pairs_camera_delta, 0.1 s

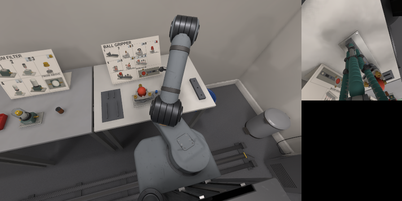R 148 -88 947, 0 52 86, 35 80 -48, 20. Camera 843, 0 -52 -85

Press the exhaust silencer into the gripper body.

position x=+0 y=-1 z=-1 rotation rx=+0.0 ry=-0.1 rz=+0.0 grip=+13
